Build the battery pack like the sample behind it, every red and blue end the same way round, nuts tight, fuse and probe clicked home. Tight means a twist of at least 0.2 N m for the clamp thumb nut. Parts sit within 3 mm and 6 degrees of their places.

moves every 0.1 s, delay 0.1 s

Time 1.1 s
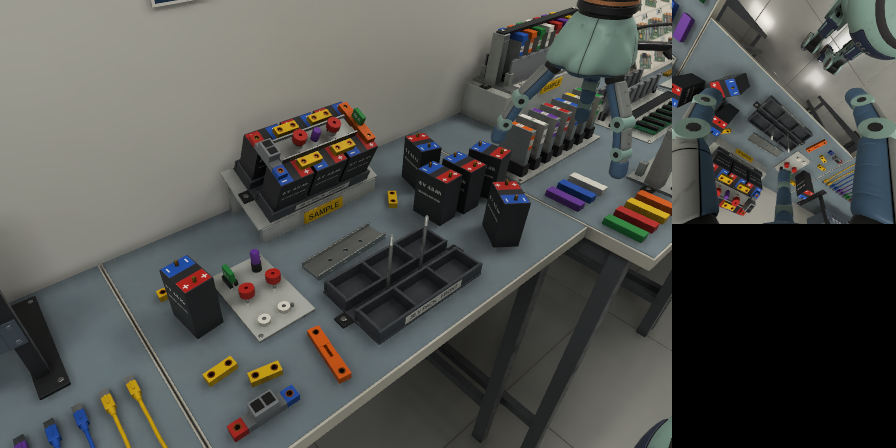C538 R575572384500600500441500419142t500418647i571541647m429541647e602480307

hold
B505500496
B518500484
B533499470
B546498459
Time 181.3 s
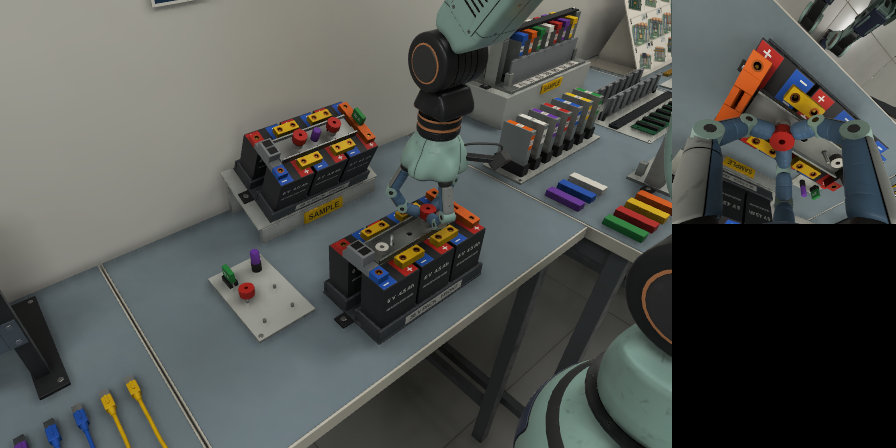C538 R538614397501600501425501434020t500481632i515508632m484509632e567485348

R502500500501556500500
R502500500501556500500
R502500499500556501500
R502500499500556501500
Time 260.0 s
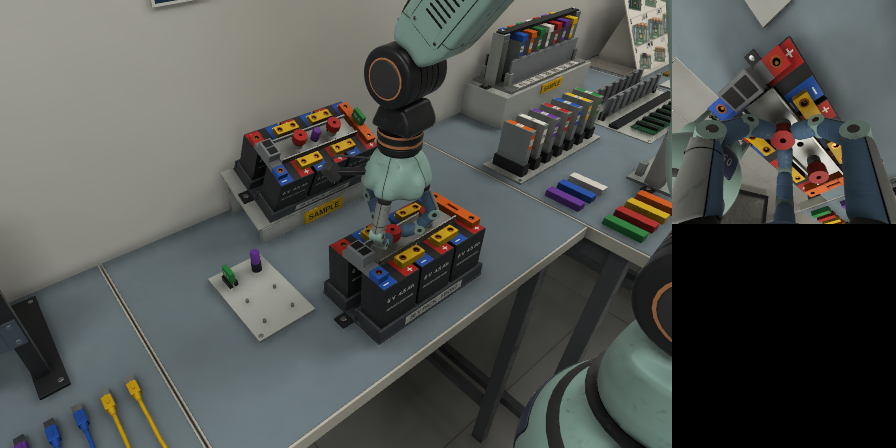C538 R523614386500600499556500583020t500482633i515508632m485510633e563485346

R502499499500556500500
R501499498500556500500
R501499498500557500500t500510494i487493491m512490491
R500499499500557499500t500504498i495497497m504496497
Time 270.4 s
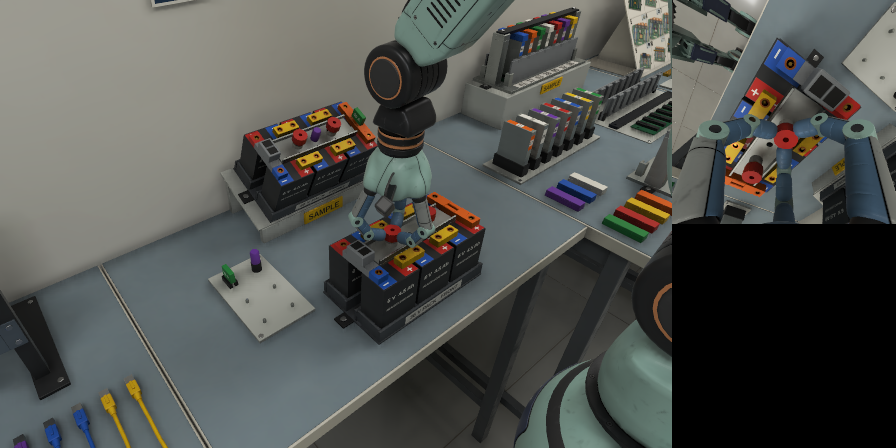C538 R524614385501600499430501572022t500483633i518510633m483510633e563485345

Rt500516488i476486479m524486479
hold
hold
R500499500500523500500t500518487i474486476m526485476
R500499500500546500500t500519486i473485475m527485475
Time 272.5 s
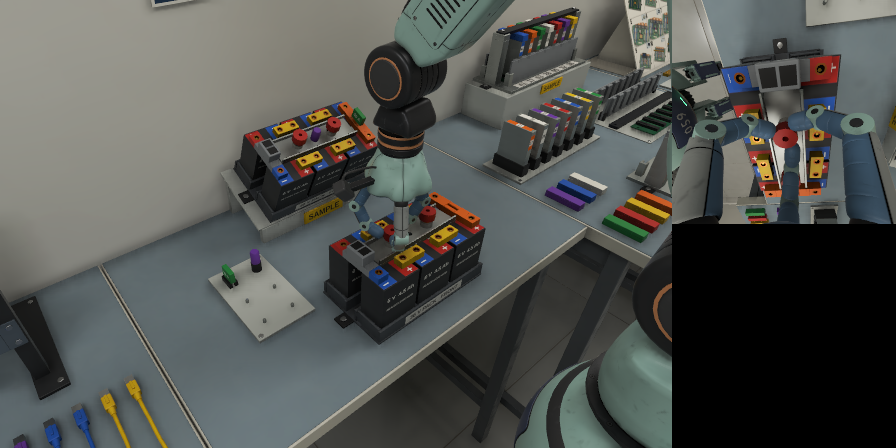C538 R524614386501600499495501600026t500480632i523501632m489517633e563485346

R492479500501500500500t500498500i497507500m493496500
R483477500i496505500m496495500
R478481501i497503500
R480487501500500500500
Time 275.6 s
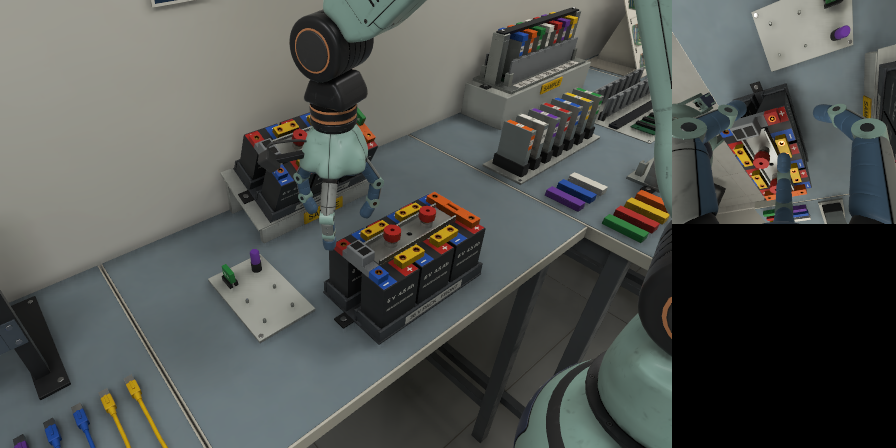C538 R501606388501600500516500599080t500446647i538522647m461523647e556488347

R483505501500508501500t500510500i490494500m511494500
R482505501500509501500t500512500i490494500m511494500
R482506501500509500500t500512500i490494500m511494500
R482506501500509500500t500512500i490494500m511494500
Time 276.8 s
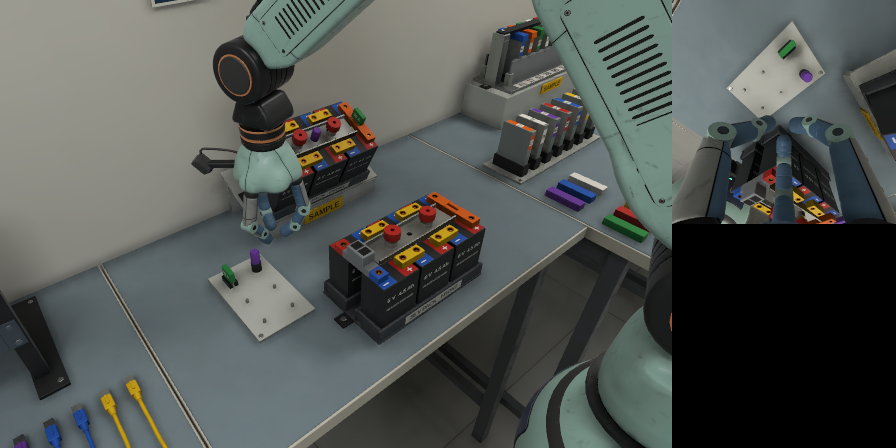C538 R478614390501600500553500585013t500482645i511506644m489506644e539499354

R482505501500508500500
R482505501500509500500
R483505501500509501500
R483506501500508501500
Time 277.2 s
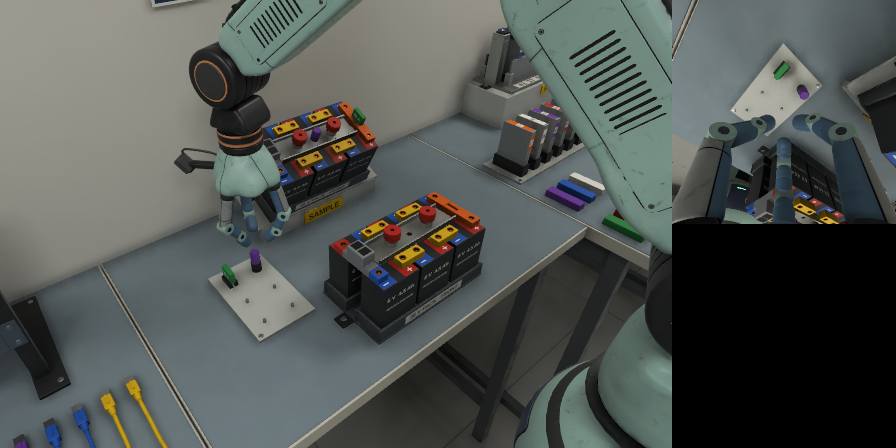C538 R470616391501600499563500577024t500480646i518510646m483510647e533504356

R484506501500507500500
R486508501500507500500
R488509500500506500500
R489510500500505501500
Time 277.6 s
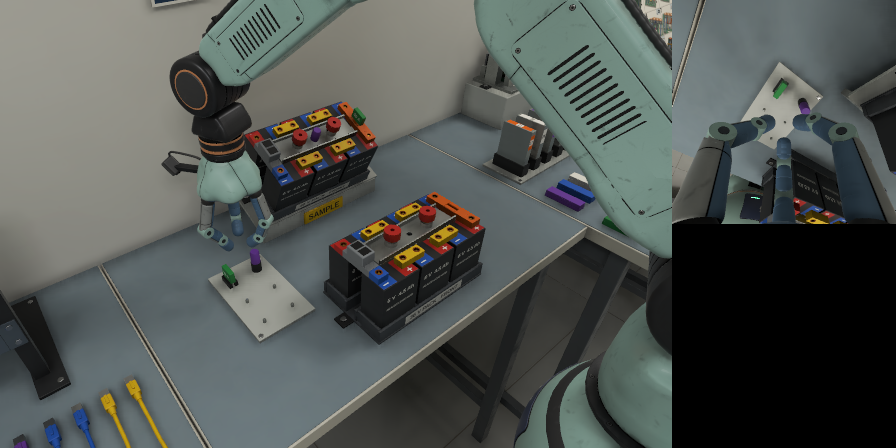C538 R464619391500600499571500570025t500480646i518510647m482510647e529509357

R490510501500505501500
R490510501500505500500
R492510500500504500500
R495509500
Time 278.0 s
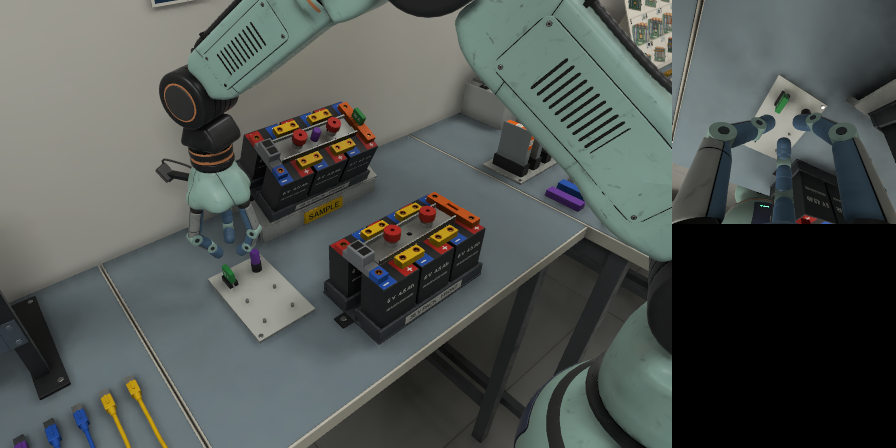C538 R459623392500600499576500565025t500480646i518510647m482510647e525513358

R498507500
R499507500
R499507501
R500507501500501500500
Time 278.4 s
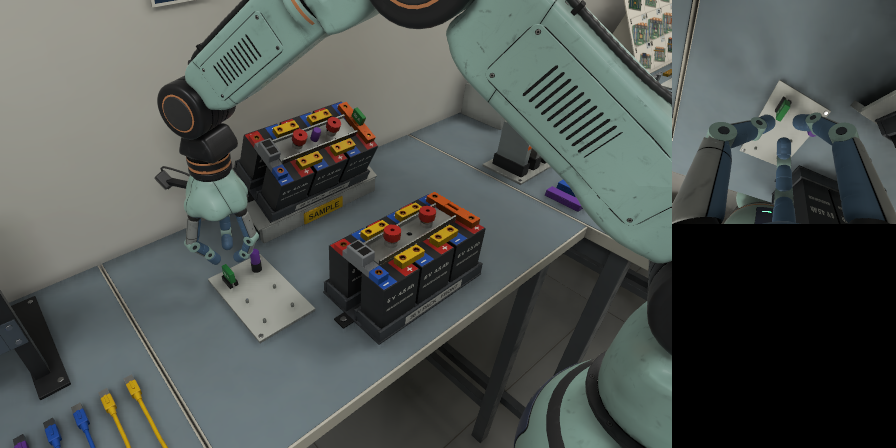C538 R458626392500600499577501564025t500480646i518510647m482510647e523515359

R500505500
R500503500
hold
R500500500
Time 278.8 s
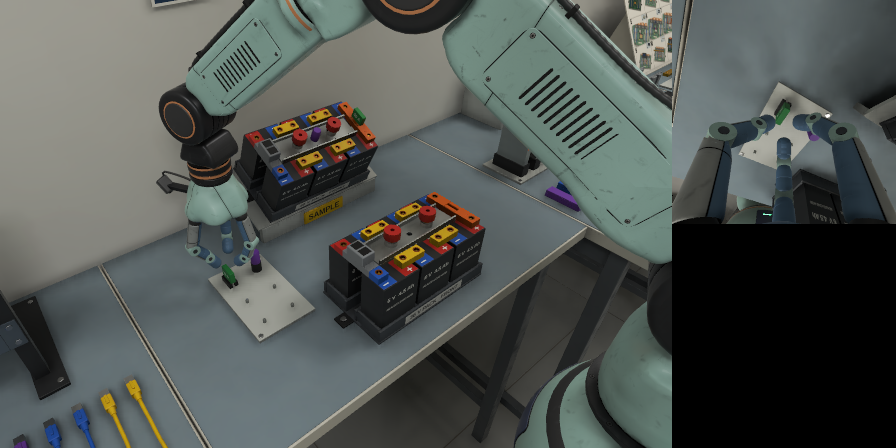C538 R458628392500600499577501563025t500480646i518510647m482510647e522517359

hold
R500505500
R499513501
R499518502t500505500i496498500m504498500
R499518502
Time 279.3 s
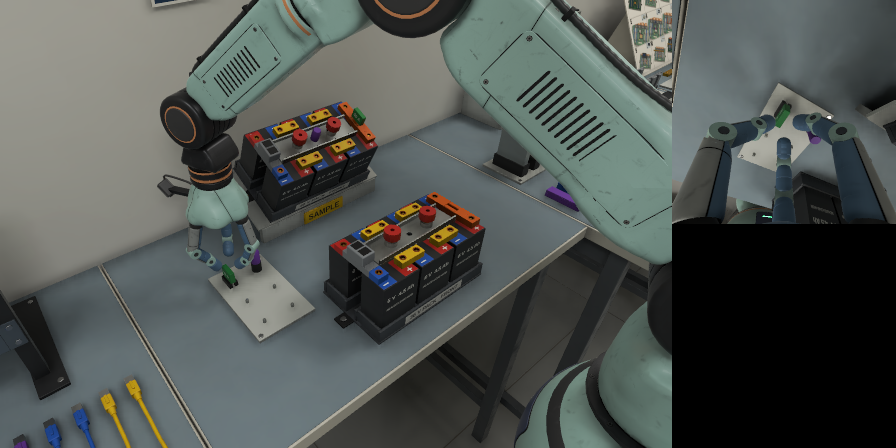C538 R458631392500600499577500563025t500480646i518510647m482510647e521518360

R500513501t500505500i496498500m505497500
R500506500t500505500i496497500m505497500
Rt500501500i496497500m505497500
Ri499499499m501499499
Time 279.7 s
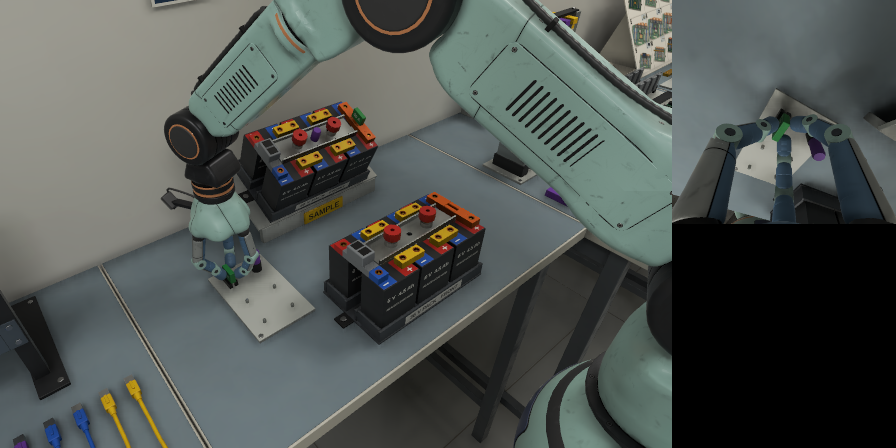C538 R458636393500600499577501563015t500485647i514508647m487508647e519521361

Rt500515492i482490488m518489488
Rt500529481i468481472m532481471
Rt500536471i463477460m537477459
R501493500i467478463m532477464
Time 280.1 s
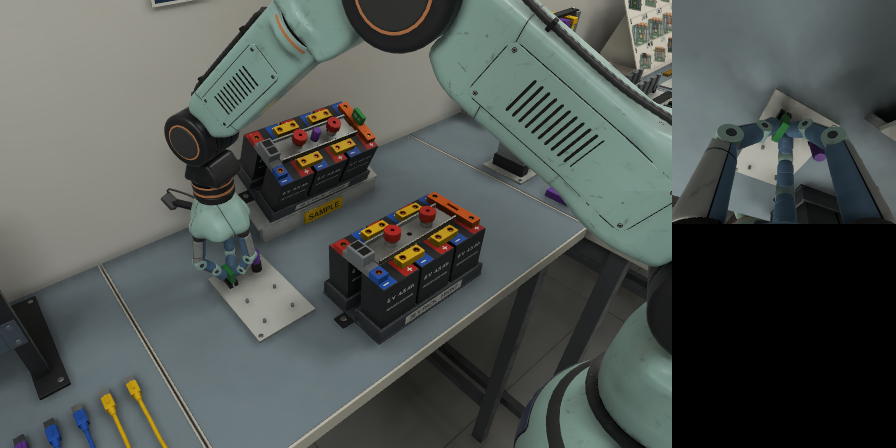C538 R458636392500600499577501563004t500487646i506506643m495506644e519521361

R502483500t500534474m533477462
R509473502
R521467505
R533469507
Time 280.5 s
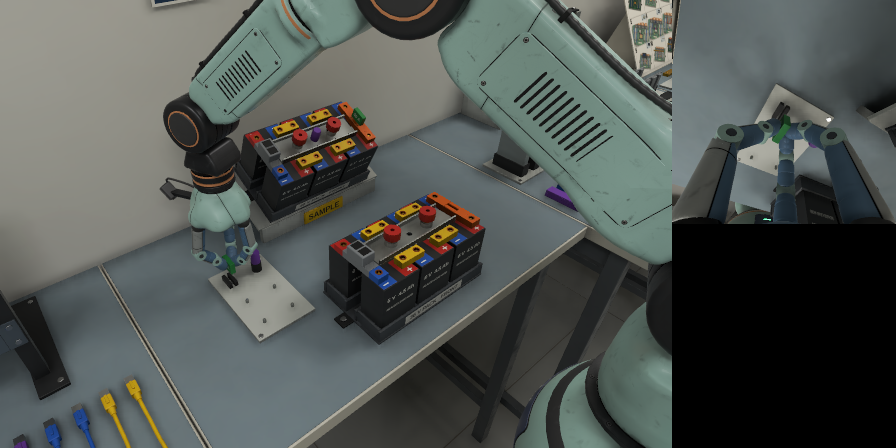C538 R459630393500600499577501563003t500488645i505507643m495506643e522517360

R543476509
R549481510
R553482510
R553483511
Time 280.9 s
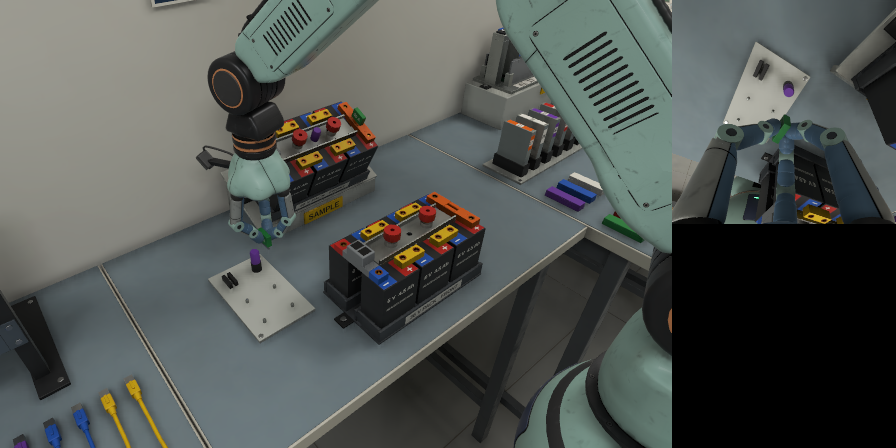C538 R477619396499600499577501563003t500488645i505507643m495506643e536503358

R553483511
R552483511
R553483511
R553483511
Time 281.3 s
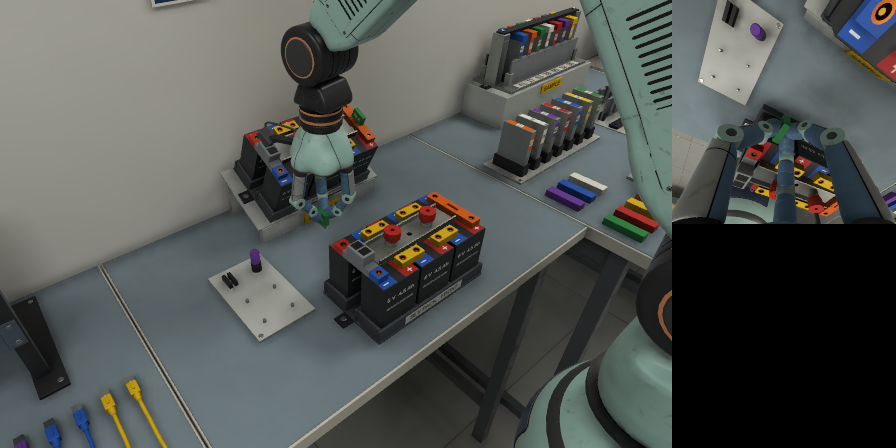C538 R500611399499600499577501563003t500488645i505507643m495506643e551493355

R552482511
R552482511
R552483511
R552484511
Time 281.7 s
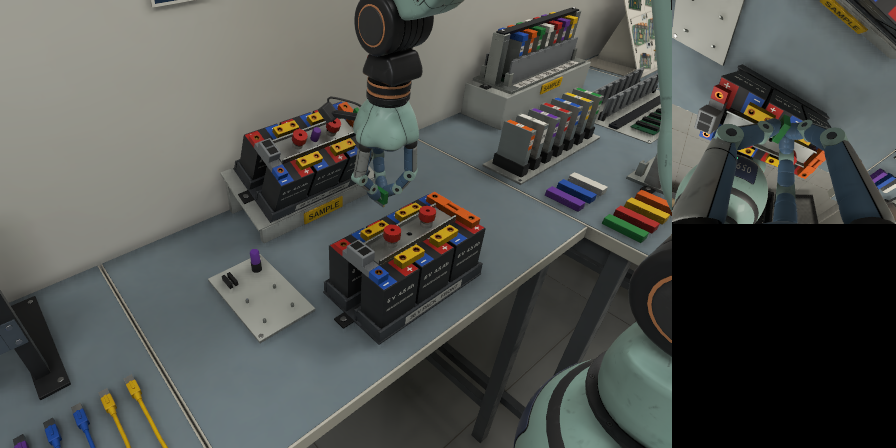C538 R523603403499600499577501563003t500488645i505507643m495506643e564486349

R550485511
R545495510
R538512509
R525523507
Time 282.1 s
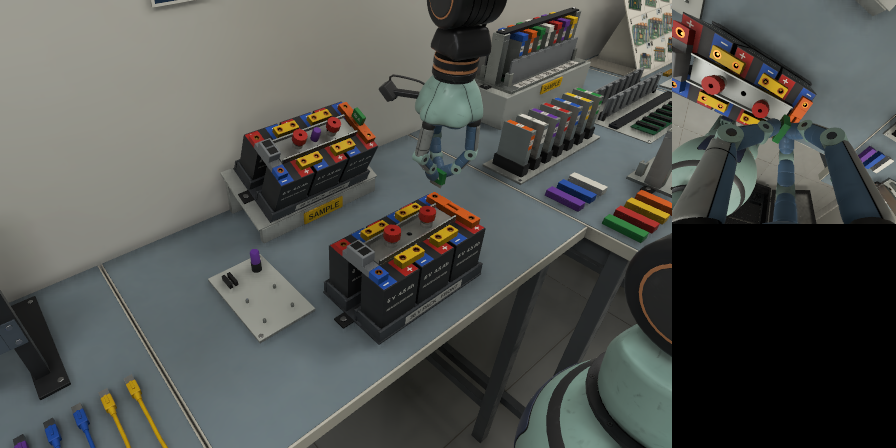C538 R544598406499600499578501563003t500488645i505507643m495506643e573483343

R512524504
R503517501
R500508500
hold
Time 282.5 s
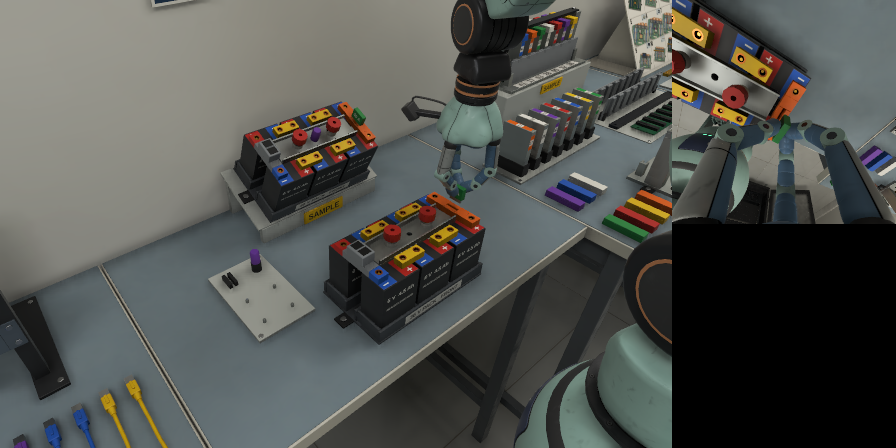C538 R551607408499600499578501563003t500488645i505507643m495506643e572484349

hold
R498502500500500498500
R497504500500499497500
R497504500
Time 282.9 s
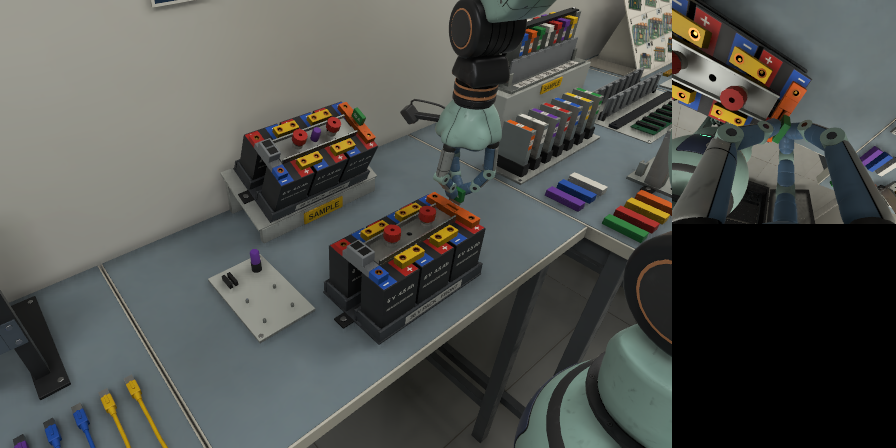C538 R551608408501600499577500563003t500488645i505507643m495506643e571485349

R499504500
R500503500
R500502500
hold
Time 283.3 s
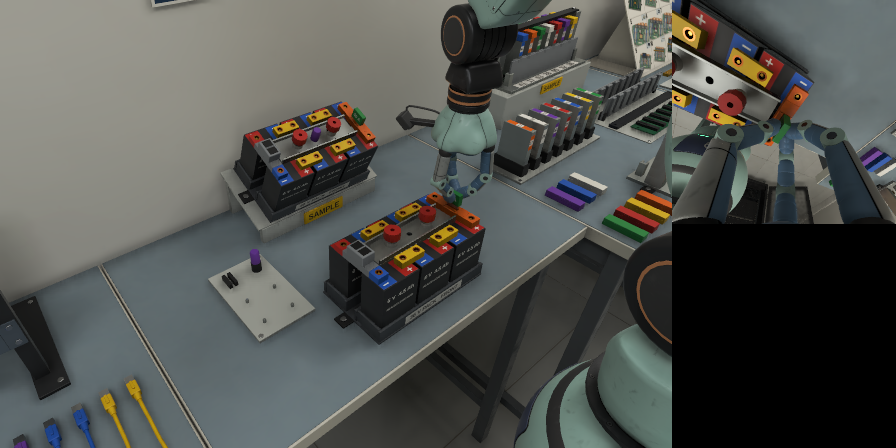C538 R550610408502600499577499564003t500488645i505507643m495506643e570485351

R500501500
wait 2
R500504500
R500507500501500499500
R500508499
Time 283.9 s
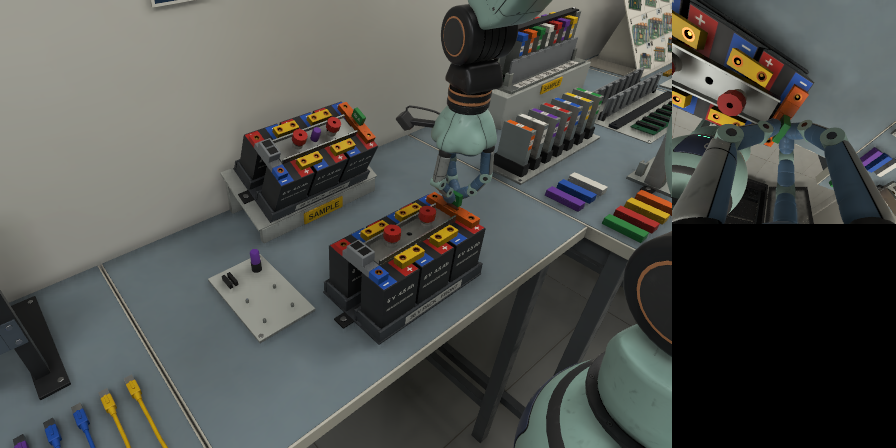C538 R550610408502600499577499564003t500488645i505507642m495506643e570486351

R500510499
R501512500i468477464
R501513500
hold
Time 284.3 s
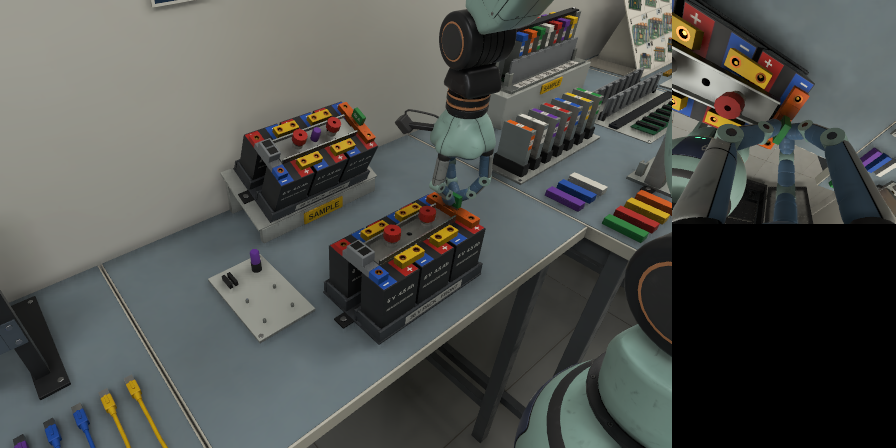C538 R550611408503600500577498564003t500489644i504507642m495507643e570486352

hold
hold
R500502500
R500497500t500526483i474481475m527481474
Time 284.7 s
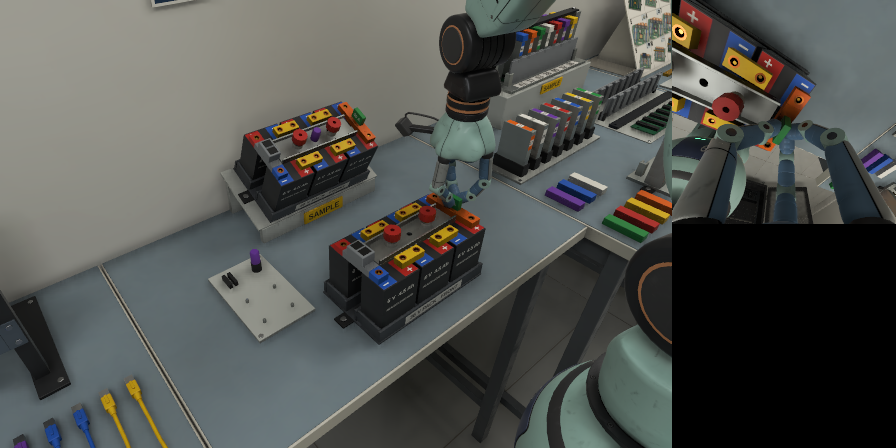C538 R550612408503600500577498564003t500489644i504507642m495507643e570486352

R501497500t500509495i490493493m511493493
Rt500499500i501500500m499500500
R500499500t500497500i502502500m498502500
Rt500498499
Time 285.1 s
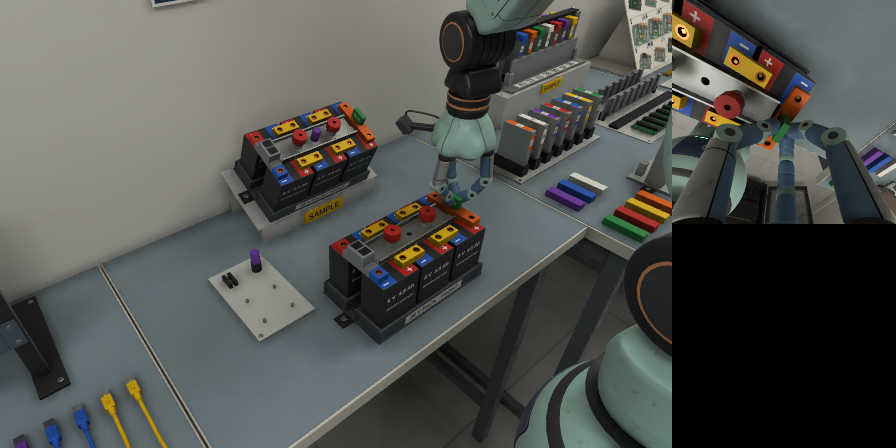C538 R550611408503600500577498564007t500486645i506508643m494508644e570486351

hold
hold
hold
R500498500
R500489500
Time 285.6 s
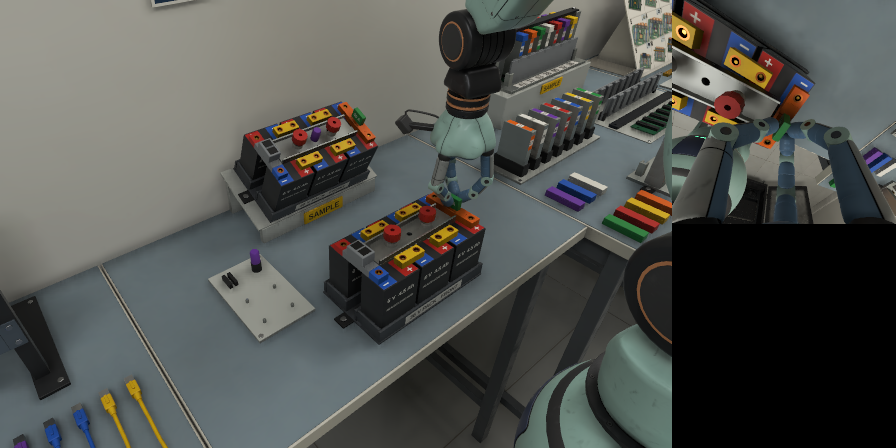C538 R550611408503600500577498564010t500484644i507509643m492509644e570486351

R497477499t500497501i504501501m495502501
R485470498500502500500t500496501i507501502m493502501
R472470496500505500500t500496502i509501503m492502502
R459483494500507500500t500497502m493501502
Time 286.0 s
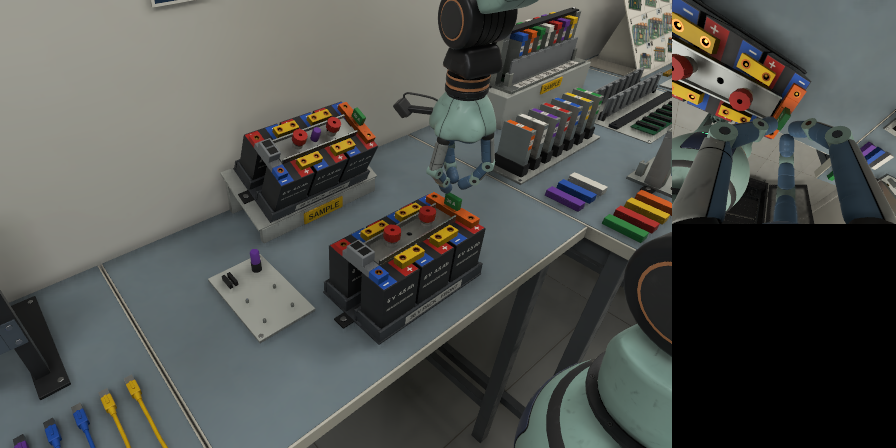C538 R548603408503600500578497563015t500482645i510510644m489510644e571484346

R450497493500508501500t500498501i505501501
R445507493499509501500i503501501
R444510492499510501500t500499500
R445510492500510501500
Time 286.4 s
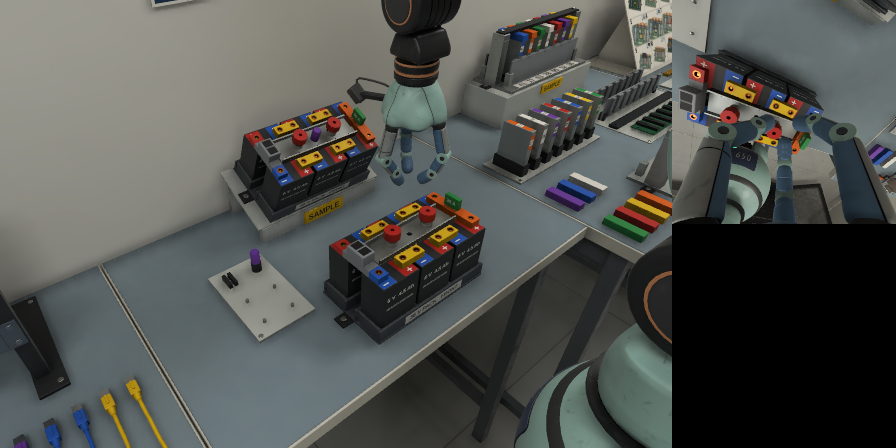C538 R528599406503600500584498554025t500479646i517510646m483511646e566485348

R445510492500509502500m499500500
R445510492500509502500
R445510493500510502500
R445510493500510501500
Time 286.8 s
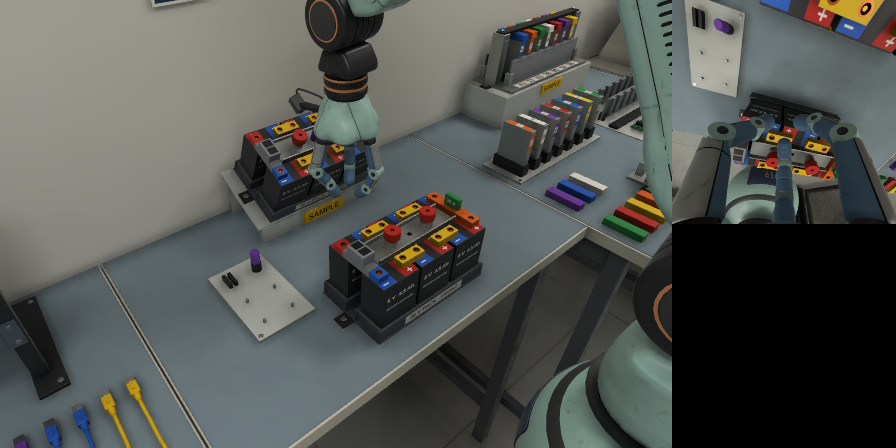C538 R504603403502600499591498541027t500479646i518511646m482511646e554491354

R445511492500509501500
R446515492500509502500
R449520493500508502500
R461531495500506501500
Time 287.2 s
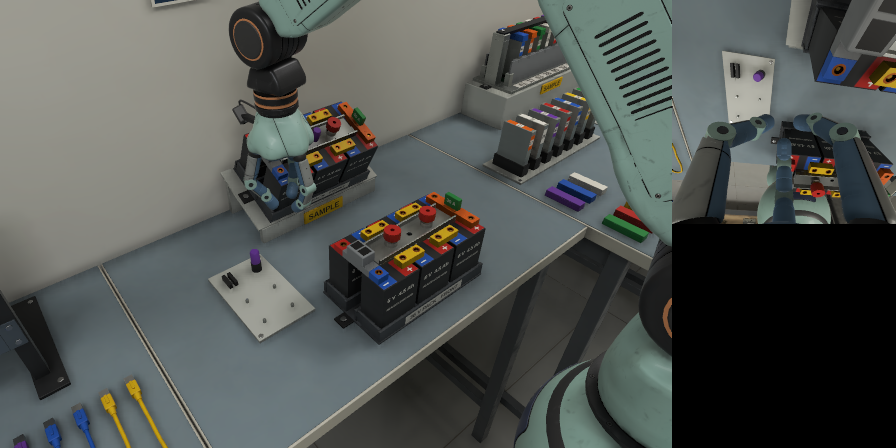C538 R480608401502600499596499528027t500479646i518511646m482511646e540500358

R473539497501504501500
R486536499501503502500
R496525499
R500513500500500501500
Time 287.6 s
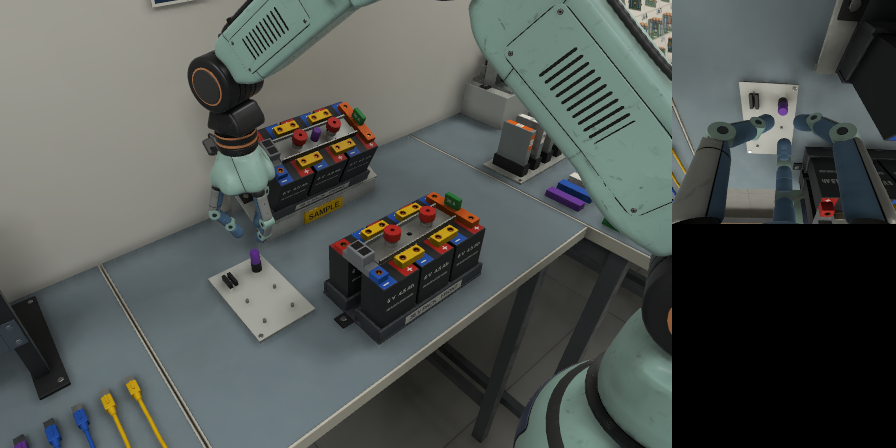C538 R467622400501600500598499521027t500479646i518511646m482511646e528511361

R501505500
hold
hold
R500508501
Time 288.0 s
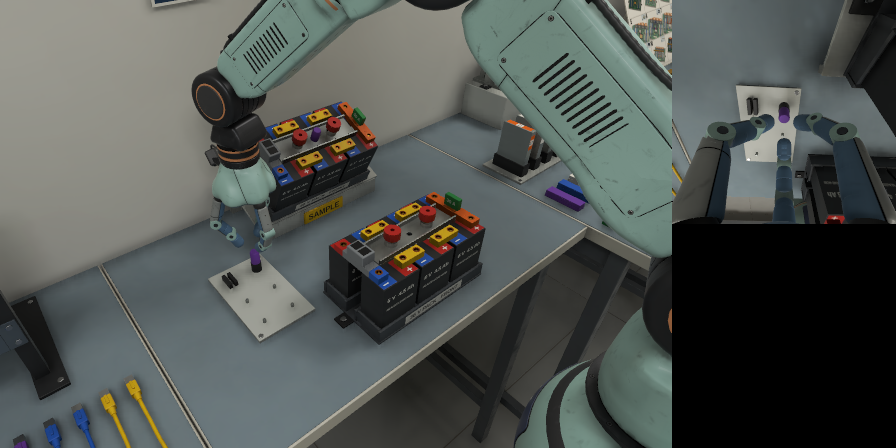C538 R467626400500600500598500521027t500479646i518511646m482511646e528513362

R500517501t500505500i496497500m504498500
R500519501
R500515500t500505500i496497500m504498500
R500508500t500505500i496497500m504497500
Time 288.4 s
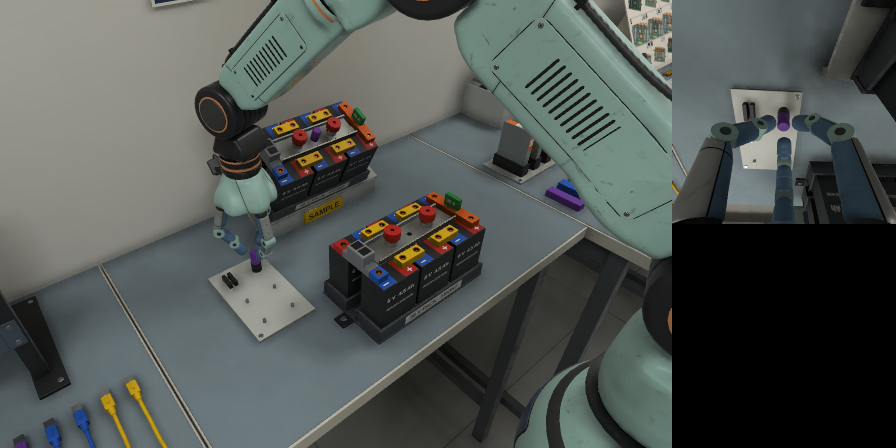C538 R467631400500600500598500521021t500482647i516509647m484510646e526515363

R500503500t500505500i496498500m504497500
Rt500505500i496498500m504497500
Rt500501499i498499499m501499499
Rt500512493i485491490m515491490
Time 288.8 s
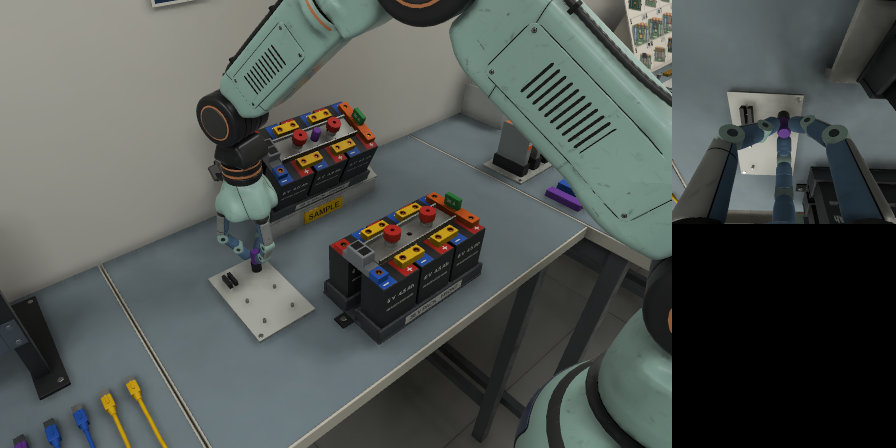C538 R467633400500600500598500521013t500486647i512507647m487508647e525516364

Rt500523485i472484478m528484478
R501499500t500530479i465480468m535480468
R502489500t500528480i466480469m534480469
R504479500t500528481i467480470m534481470
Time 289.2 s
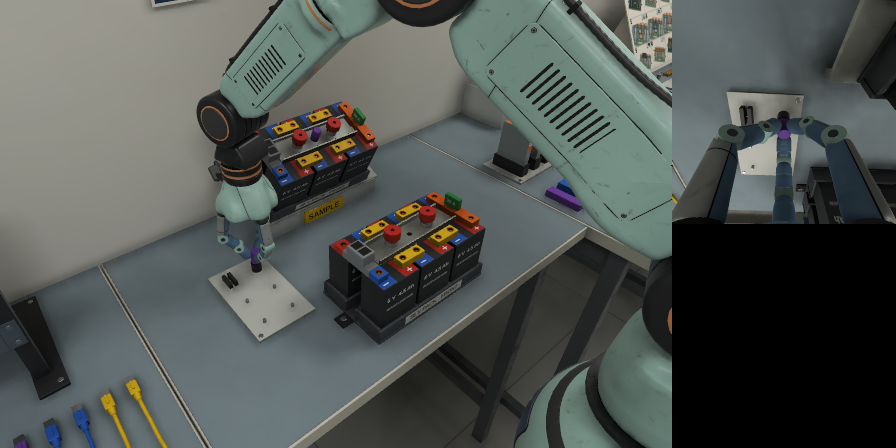C538 R467633400500600500598500521009t500488645i510506645m488507645e525516364

R514472499m534481470
R526471498500501499500
R537471497
R543473497
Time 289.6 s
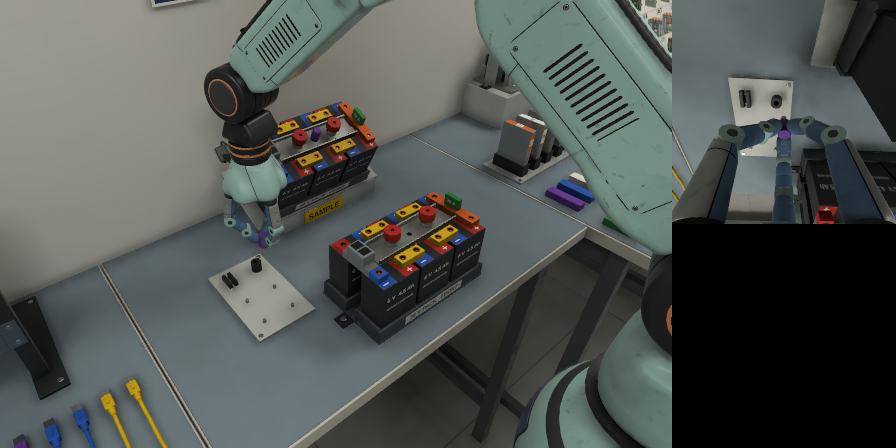C538 R473623399500600500598500520009t500489645i510506645m488507645e532508361

R546473496499501500500
R547473496
R547473496500501499500
R547473496500501499500
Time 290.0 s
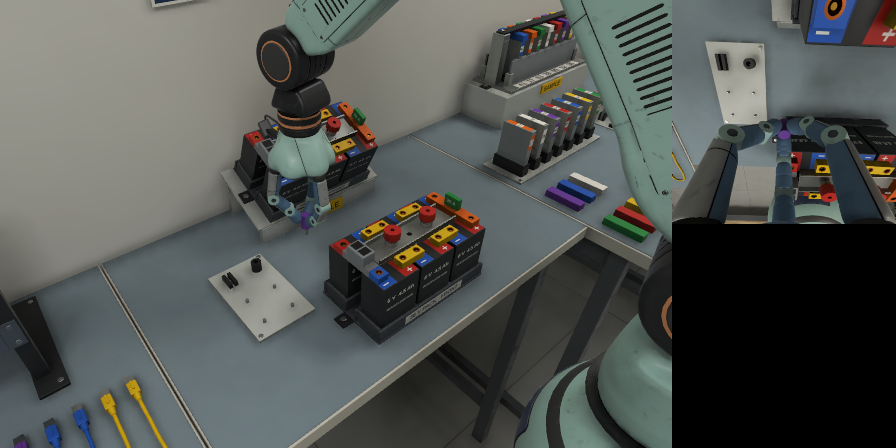C538 R492611397499600499598501519009t500489645i510506645m488507645e547495355

R548473496500502499500
R548473496
R548477497
R547484497499501499500
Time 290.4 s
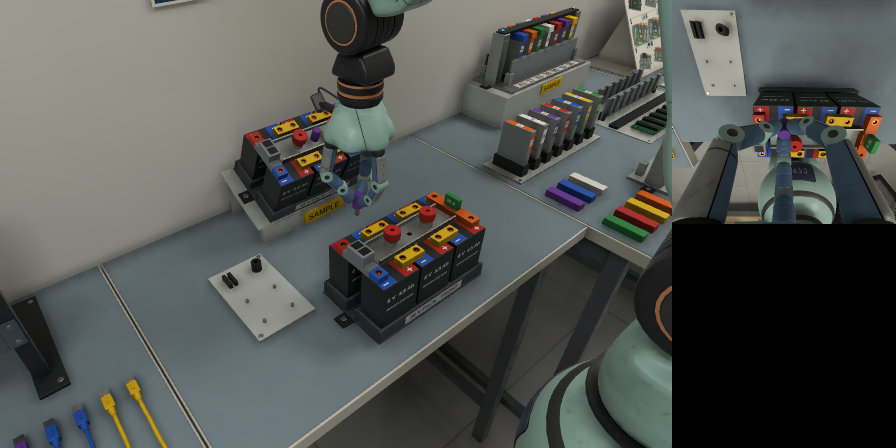C538 R513599394500600500599500517009t500489645i510506645m488507645e563485345

R539504497
R528523498500501499500
R515528500
R505522500
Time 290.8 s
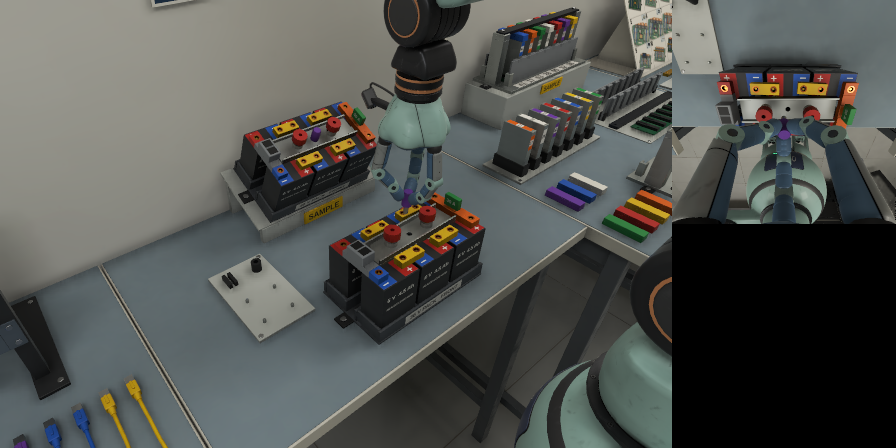C538 R529600392500600499599500515009t500489645i510506645m488507645e571482340

R501513500
hold
hold
hold
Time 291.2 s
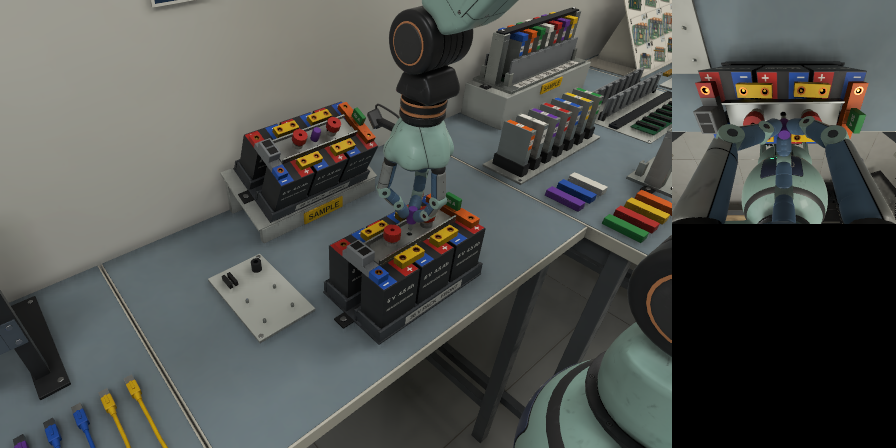C538 R531606392500600500599500515009t500489645i510506645m488507645e569483343

R499500500
R499501500
R499503500t500527482i468479470m535481470
R500504500
R500505500
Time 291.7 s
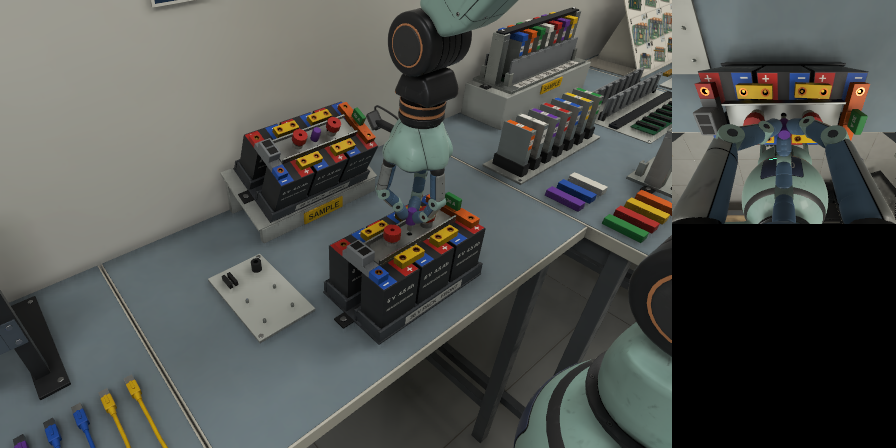C538 R530607392500600500599500515009t500489645i510506645m488507645e568484343

R500505500
R500505500
R500505500
hold
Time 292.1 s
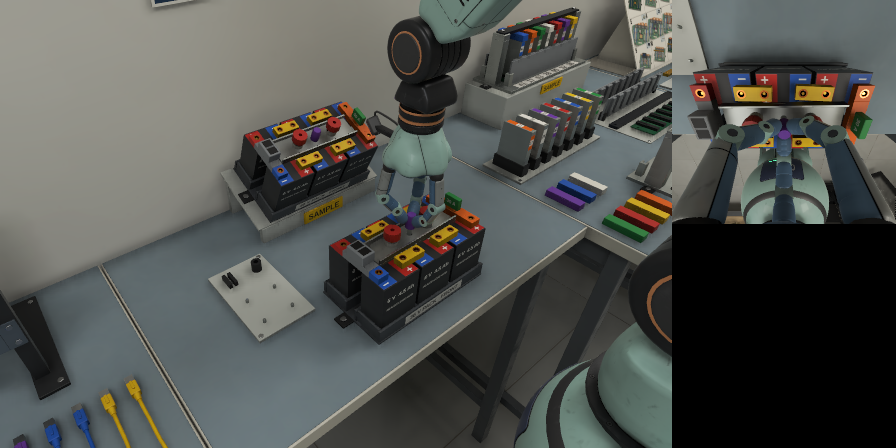C538 R531609392500600500599500515009t500489645i510506645m488507645e567484344

R500501500
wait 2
R500503500
R500505500
R500506500
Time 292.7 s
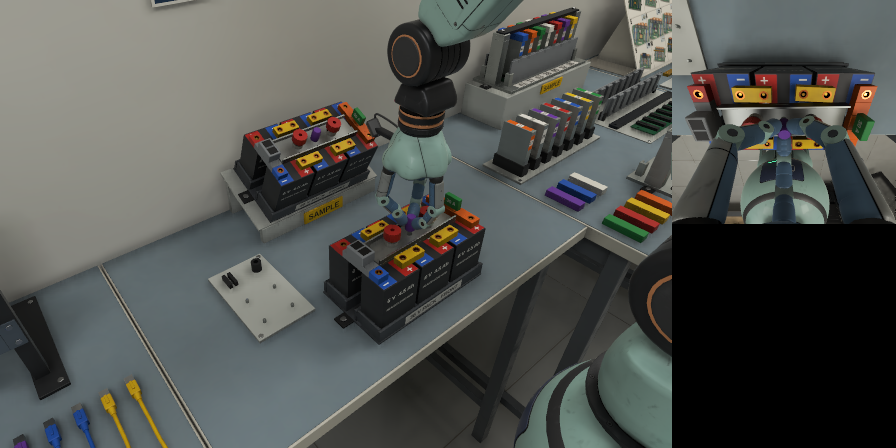C538 R531610392500600500599500515009t500489645i510506645m488507645e567484345

R500506500
R500506500
R500507500
R500509500
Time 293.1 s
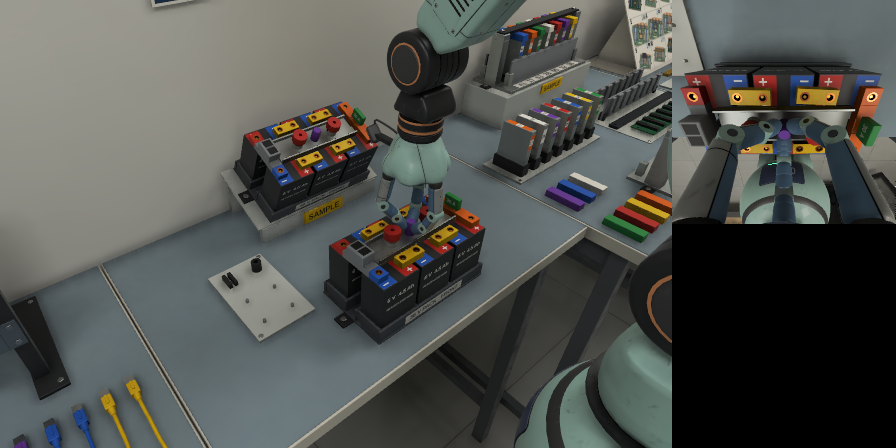C538 R531612392500600500599500515009t500489645i510506645m488507645e566485346

R500510500
R500510500t500527481i467481470m534481470
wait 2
R500503501
R500498501t500521487i474484480m527484480
